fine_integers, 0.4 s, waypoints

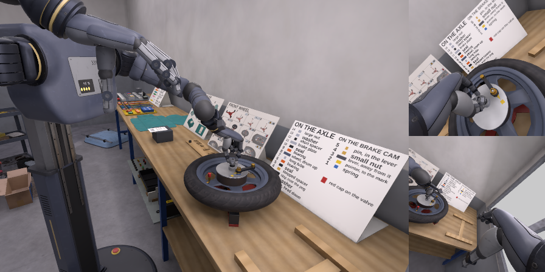R 471 -242 459, 21 15 -97, 79 55 26, 96, tips 15 -11 124, 21 103 125, 4 105 126, -13 105 122, -28 103 103. L 561 188 163, 4 2 -100, -79 -62 -4, 7, tips 15 -31 125, 16 -62 126, 6 -44 74, -10 -40 66, -21 -39 59. Base. Camera 694 -568 523, -29 89 -34, 95 32 2
47055,-24202,45851,13855,26613,3463,9600,1520,-1056,12355,2091,10303,12513,374,10481,12557,-1276,10502,12170,-2764,10315,10292,56062,18778,16349,-27931,13568,-359,715,1493,-3064,12494,1557,-6183,12597,605,-4376,7392,-990,-4045,6603,-2118,-3879,5930,0,0,0

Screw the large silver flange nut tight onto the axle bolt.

46969,-24083,45906,13847,26610,3466,9600,1517,-1092,12318,2094,10455,12496,446,10481,12563,-1280,10577,12169,-2744,10278,10311,56038,18869,16341,-25775,17345,-343,0,1598,-4604,12064,1784,-4653,12102,605,-4379,7196,-990,-4045,6353,-2118,-3879,5730,-2,12,0
